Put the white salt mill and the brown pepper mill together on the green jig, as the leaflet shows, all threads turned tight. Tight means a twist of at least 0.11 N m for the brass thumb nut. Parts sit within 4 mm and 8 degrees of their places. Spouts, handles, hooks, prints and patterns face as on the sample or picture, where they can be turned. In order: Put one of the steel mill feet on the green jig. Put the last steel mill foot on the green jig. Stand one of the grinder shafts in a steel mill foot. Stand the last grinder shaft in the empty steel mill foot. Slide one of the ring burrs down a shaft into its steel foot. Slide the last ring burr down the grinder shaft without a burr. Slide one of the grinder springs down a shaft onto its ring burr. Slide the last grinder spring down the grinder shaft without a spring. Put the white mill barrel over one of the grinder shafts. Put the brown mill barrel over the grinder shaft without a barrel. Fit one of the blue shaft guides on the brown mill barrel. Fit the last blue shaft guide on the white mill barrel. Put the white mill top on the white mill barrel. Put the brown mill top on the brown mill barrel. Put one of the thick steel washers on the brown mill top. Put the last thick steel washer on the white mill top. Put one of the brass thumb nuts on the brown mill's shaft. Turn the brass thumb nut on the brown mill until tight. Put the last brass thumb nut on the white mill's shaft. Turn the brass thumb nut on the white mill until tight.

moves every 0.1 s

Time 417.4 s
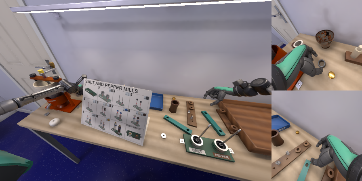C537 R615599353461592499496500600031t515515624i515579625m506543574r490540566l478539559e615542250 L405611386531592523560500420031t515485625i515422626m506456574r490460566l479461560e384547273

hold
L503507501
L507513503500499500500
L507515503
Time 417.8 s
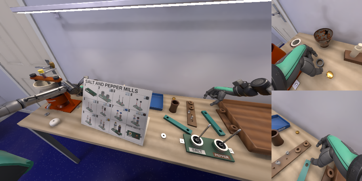C537 R615599353462592499496499600031t515515624i515579625m506543574r490540566l478539559e616542250 L407615387531592524561500421031t515485625i515422625m506456574r490460566l479461560e386548275

L503512501
L501508500
hold
hold
Lt500496500i500503500
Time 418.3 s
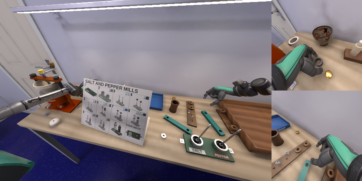C537 R615599353461592499496499600031t515515624i515579625m506543574r490540566l478539559e616542250 L408618387531592524561500421031t515485625i515422626m506456574r490460566l479461560e387550276

Lt500494500i500505500
Li500505500
Lt500495500i500505500
Lt500496500i500505500
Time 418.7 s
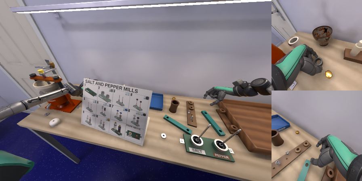C537 R615599353461592499496499600031t515515624i515579625m506543574r490540566l478539559e616542250 L408618387531592524561500421023t515480625i515427626m506457574r490460566l479461560e387550276

Lt500496500i500505500
Lt500495500i500505500
Lt500496499i500504499
Lt501491498i501510498m500500498r500500498l500500498
Lt501485496i502515496m500500497r500500497
Lt501484496i502516496m500500497r500500497l501500497
